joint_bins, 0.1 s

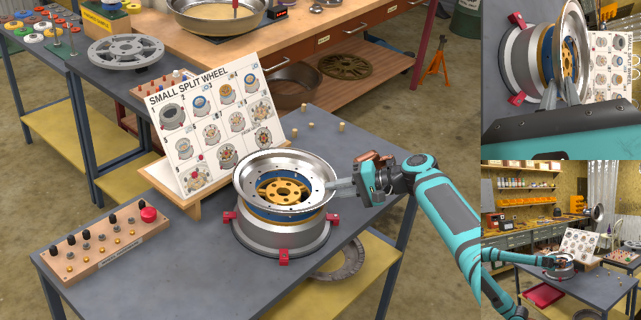R joints 26 -36 137 67 70 -3, 410 43 123, 62 66 -43, 30 31 90, 18. Base. Camera -378 736 986, 70 -38 -60, -46 -89 2

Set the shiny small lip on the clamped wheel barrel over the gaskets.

127 127 129 128 125 129 18 128 128 128
